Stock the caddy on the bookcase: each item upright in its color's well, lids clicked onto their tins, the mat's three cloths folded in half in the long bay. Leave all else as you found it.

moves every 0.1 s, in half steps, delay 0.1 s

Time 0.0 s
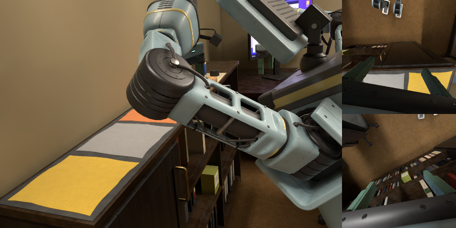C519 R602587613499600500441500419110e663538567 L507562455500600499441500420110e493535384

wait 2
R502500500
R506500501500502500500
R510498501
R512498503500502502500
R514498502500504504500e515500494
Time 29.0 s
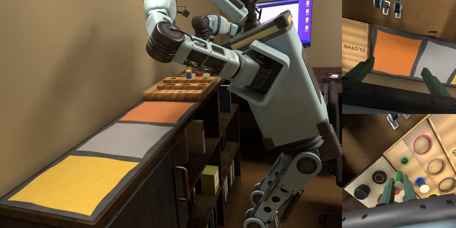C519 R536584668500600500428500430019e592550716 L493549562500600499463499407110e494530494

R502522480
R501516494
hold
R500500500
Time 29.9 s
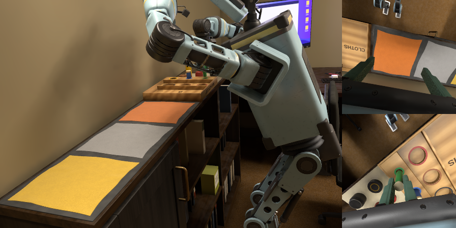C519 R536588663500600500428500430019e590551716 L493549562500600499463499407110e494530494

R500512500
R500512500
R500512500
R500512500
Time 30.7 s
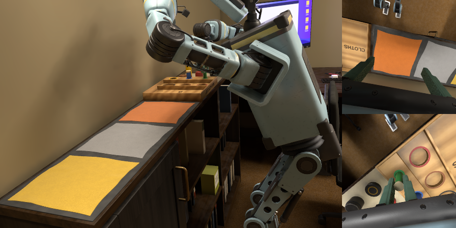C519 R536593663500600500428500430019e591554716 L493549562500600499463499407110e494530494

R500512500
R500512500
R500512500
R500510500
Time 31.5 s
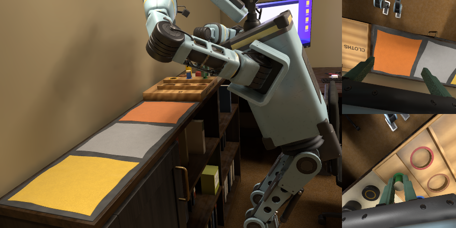C519 R536598663500600500428500430019e591556716 L493549562500600499463499407110e494530494

R500500500
hold
hold
hold
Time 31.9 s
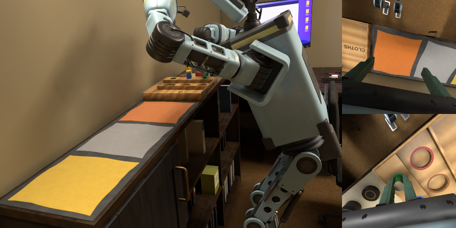C519 R536598663500600500428500430019e591556716 L493549562500600499463499407110e494530494

hold
hold
R500500502500500500518
hold
R500500500
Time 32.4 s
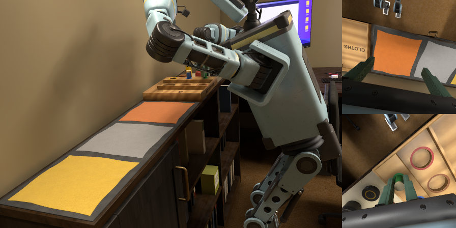C519 R536598663500600500428500430036e591556716 L493549562500600499463499407110e494530494

hold
hold
hold
hold
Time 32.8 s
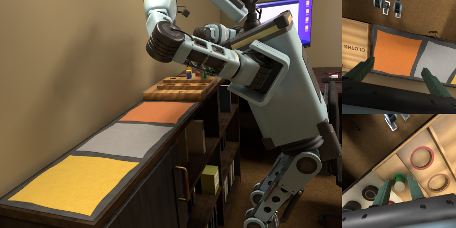C519 R536598663500600500428500430037e591556716 L493549562500600499463499407110e494530494

R500484500
R500464500
R498442502502502500500
R497432510502504500503
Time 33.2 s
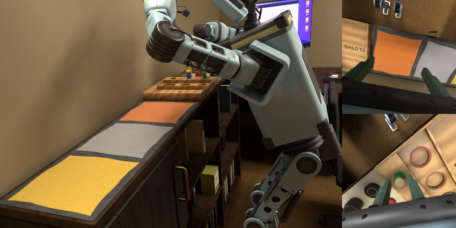C519 R536591664500600500428500431037e590553716 L493549562500600499463499407110e494530494

R490446537500508500500
R481468565498512500500
R477486581500514500503
R478496585502514500505
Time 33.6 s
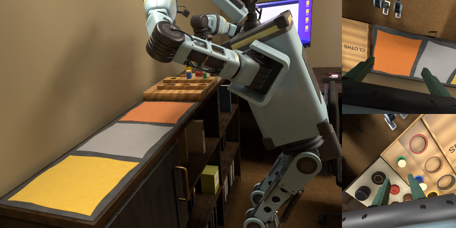C519 R533582675500600500423500436043e594552716 L493549562500600499463499407110e494530494

R476498583500516500500
R478498583500516500503e519498504
R478498583502514500500
R476496583502514502500
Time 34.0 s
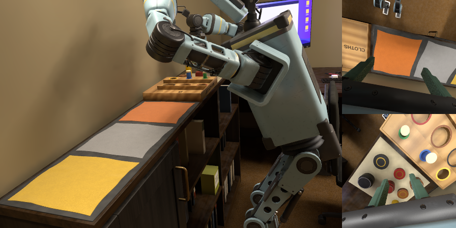C519 R528582694500600500416500445048e597552717 L493549562500600499463499407110e494530494

R476498583500516500500
R476496583500516500505
R477496581502514500500
R477498581502514502503
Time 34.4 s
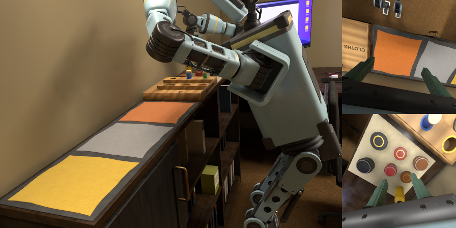C519 R523581712501600500411500455053e595553717 L493549562500600499463499407110e494530494

R476498583502516502500
R475498581502514500500
R478512571502512500500
R482526556502510502500
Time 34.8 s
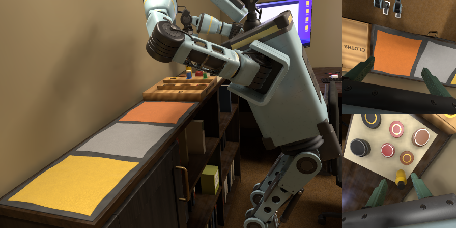C519 R519581729500600500406500465056e590552716 L493549562500600499463499407110e494530494

R490532533500506502500
R495528513e502504502
R498516502
R500504500502500500500
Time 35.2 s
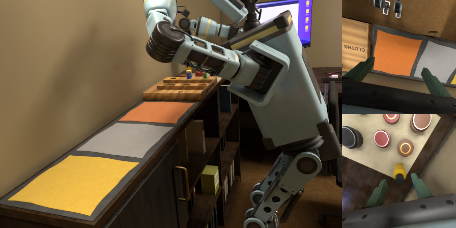C519 R517587733500600500405500468056e590554716 L493549562501600499463499407110e494530494

hold
hold
R500512500
R500526500
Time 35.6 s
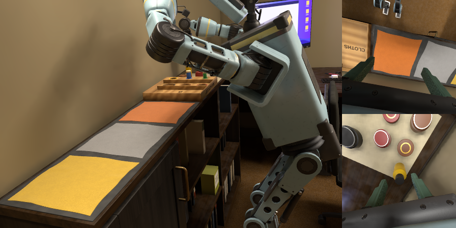C519 R517588733500600501405500468056e590554716 L493549562500600499463499407110e494530494

R500540500
R498546500
R500540500
R500526500
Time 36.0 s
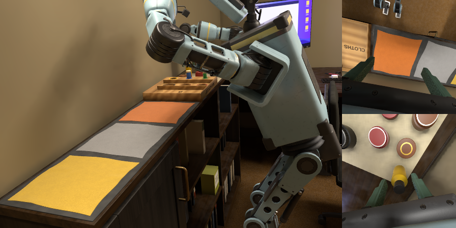C519 R517597733500600501405500468056e591557717 L493549562500600499463499407110e494530494

R500512500
hold
hold
R500500500498500500497
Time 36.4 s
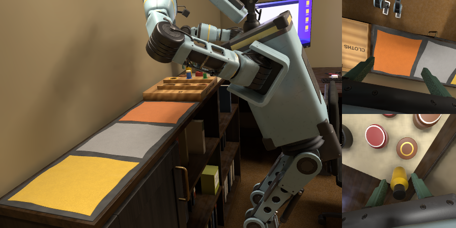C519 R517598733500600501405500468056e591558717 L493549562500600499463499407110e494530494

hold
R500500500500500500497
hold
R500500500500500500497
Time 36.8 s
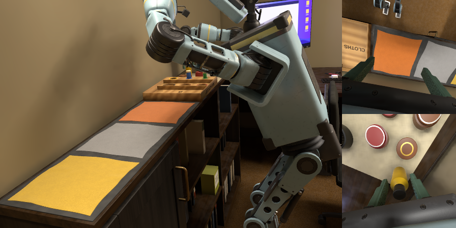C519 R517598733500600500405500468050e591558717 L493549562500600499463499407110e494530494

hold
R500500500500500500497
hold
R500500500500500500497
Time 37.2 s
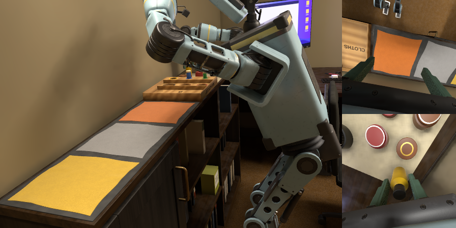C519 R517598733500600500405500468044e591558717 L493549562500600499463499407110e494530494

hold
R500500500500500500497
hold
R500500500500500500497
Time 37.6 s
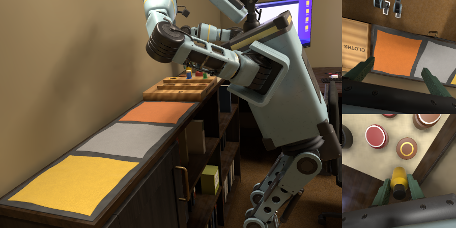C519 R517598733500600500405500468038e591558717 L493549562500600499463499407110e494530494

hold
R500500500500500500497
hold
R500500500500500500497
hold
R500500500500500500497
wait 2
R500484500
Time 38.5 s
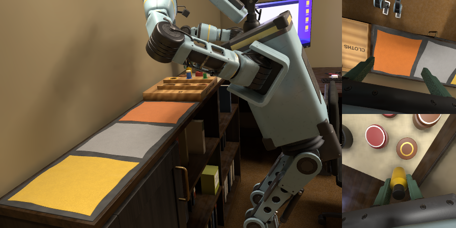C519 R517598733500600500405500468034e591558717 L493549562500600499463499407110e494530494

R498464500
R495440495
R494428485
R483442460e481470490
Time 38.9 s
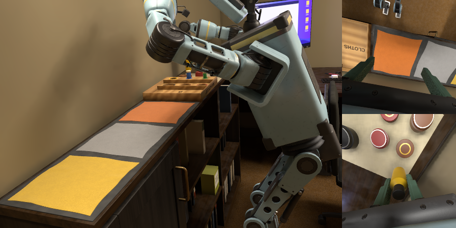C519 R517587732500600500405500468034e589554716 L493549562500600499463499407110e494530494

R472470435
R465488422
R464496418
R464500416
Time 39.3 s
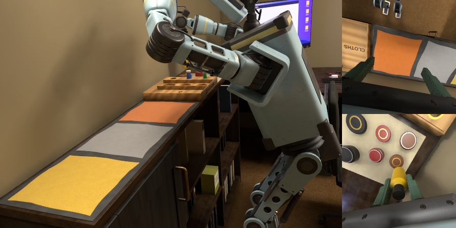C519 R509583716500600500405500468034e583552713 L493549562500600499463499407110e494530494

R464500418
R464500418e461488480
R464500418
R464498418500500500500
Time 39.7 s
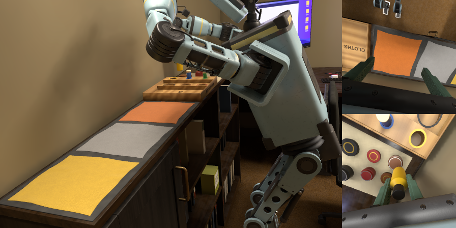C519 R502582699500600500405500468034e575550709 L493548562500600499463499407110e494529494

R466502417
R467502423
R470508433
R481518456
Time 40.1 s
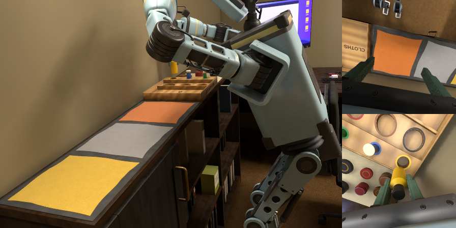C519 R494584682500600500405500468034e565550704 L493549562500600499463499407110e494530494

R491522479
R499516494
hold
hold
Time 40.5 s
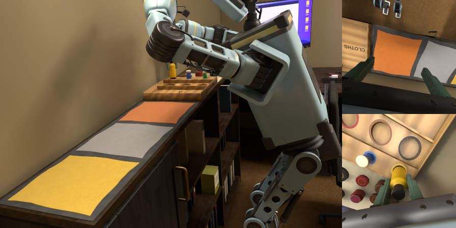C519 R493587679500600500405500468034e564551703 L493549562500600499463499407110e494530494

hold
hold
R498504502
R498508502
R500510500
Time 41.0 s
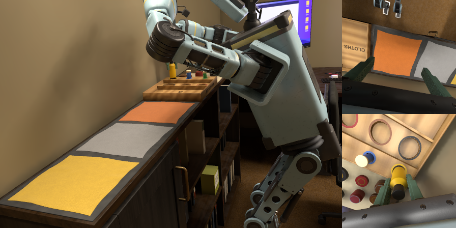C519 R493588680500600500405500468034e564552703 L493549562500600499463499407110e494530494

R502510500
R500512500
R500512500
R500510500
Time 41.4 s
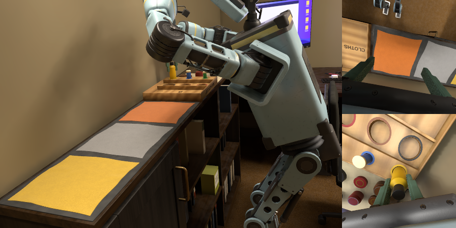C519 R493590680500600500405500468034e564553704 L493549562500600499463499407110e494530494

R500510500
R500512500e502498502
R500512500
R500510500
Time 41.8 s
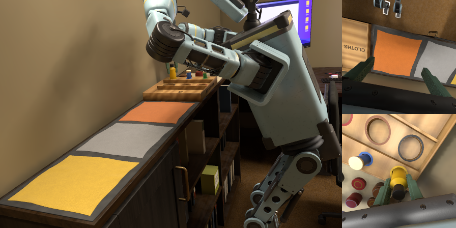C519 R493593680500600500405500468034e564553704 L493549562500600499463499407110e494530494

R500510500
R500512500
R500510500
R502510500
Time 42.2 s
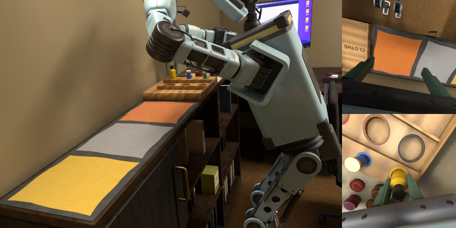C519 R493595680500600500405500468034e565555704 L493549562500600499463499407110e494530494

R502512500
R500512500
R500508500
R500500500
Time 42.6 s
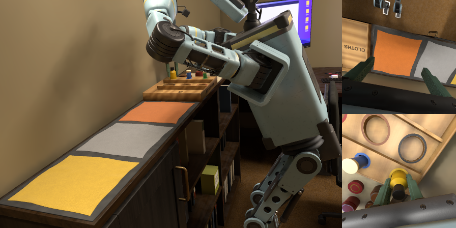C519 R493597680500600500405500468034e565555705 L493549562500600499463499407110e494530494

hold
hold
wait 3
R500500500500500500518
hold
